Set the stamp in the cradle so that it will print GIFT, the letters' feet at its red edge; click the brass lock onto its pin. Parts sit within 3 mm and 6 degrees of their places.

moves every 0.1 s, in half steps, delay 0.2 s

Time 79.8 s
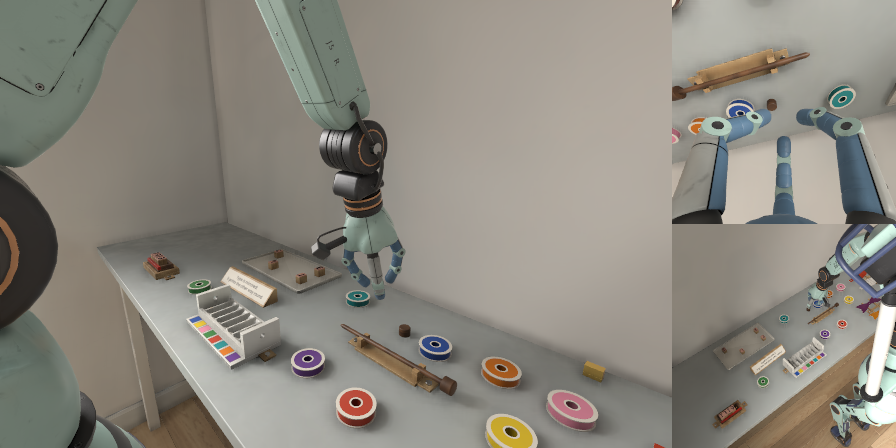C515 R520563385520595523504475597034t500475646i522513646m479512646e470434334

R617512450504534494500
R617514452504536496500
R617516454506536498500
R619518455506536500500
R617520456506538504500
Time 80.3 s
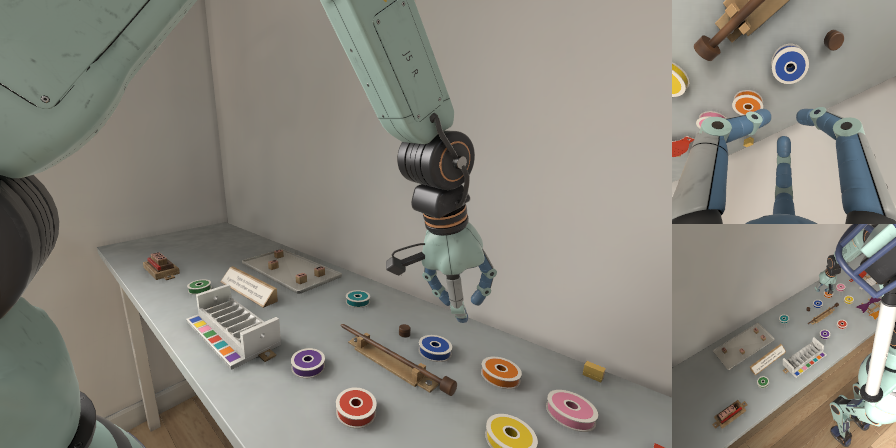C515 R553566371530594519534471589034t500475646i522513646m479512646e485442332

R614524460501538518500
R612528464496536530500
R594530473490530535500
R573530484488522535500
R551528491491514526500
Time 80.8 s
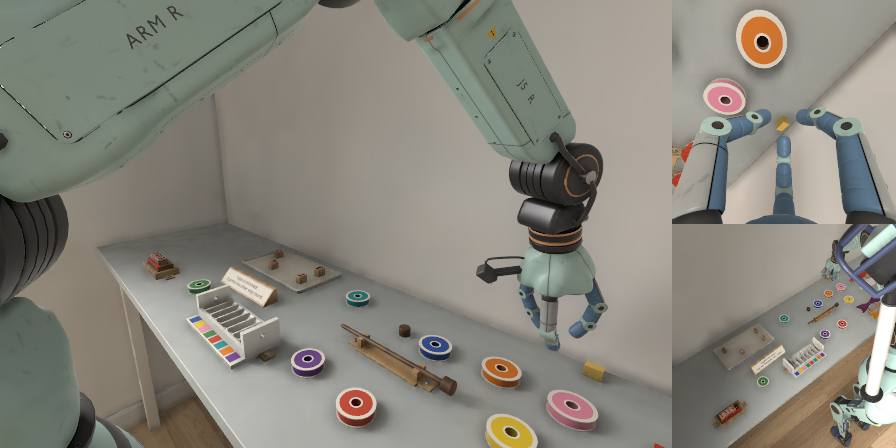C515 R584571360521597511566477571034t500475646i522513646m479512646e505461330

R528526498495506512500
R512514501
hold
R500500500
hold
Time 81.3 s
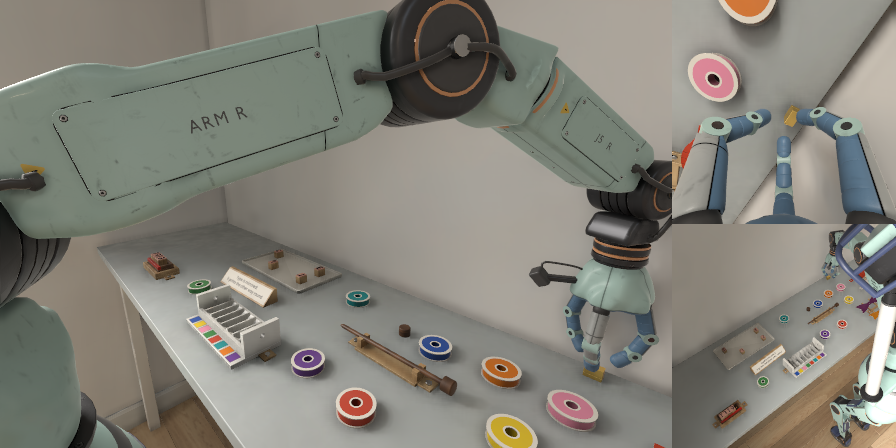C515 R596578357502600502577497564034t500475646i522513646m479512646e518485331

hold
hold
hold
R502506504
R504512506500498500500
R504522506
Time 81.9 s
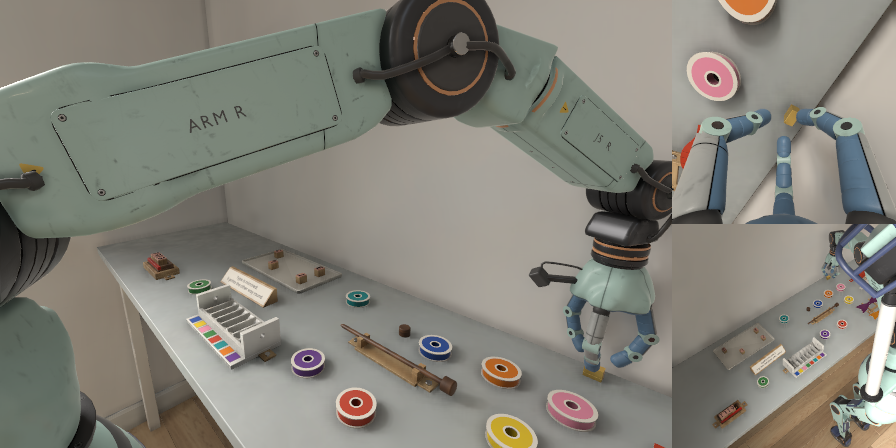C515 R596579357503600503577496564034t500475646i522513646m479512646e518485331

R504528504
R502524502
R500518500
R500508500
hold
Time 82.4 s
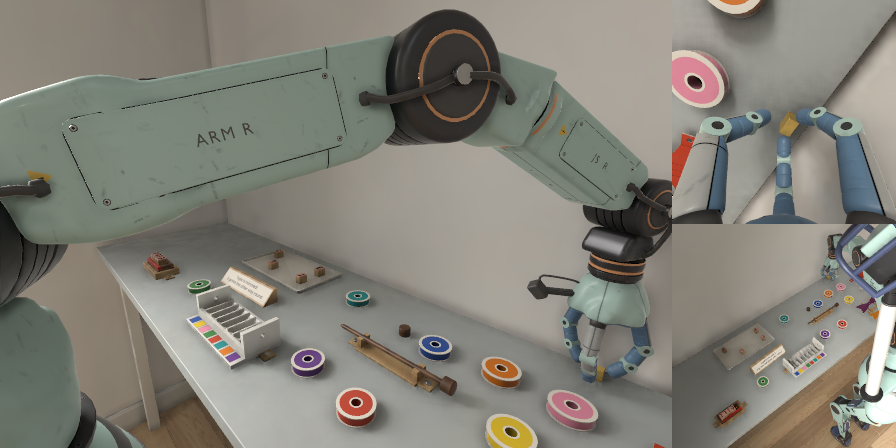C515 R597584358503600502576496565034t500475646i522513646m479512646e519490331

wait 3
Rt500504500i496498500m504498500
hold
Rt500504500i496498500m504498500
Rt500504500i499499500m502499500
Rt500504500i501500500m500501500
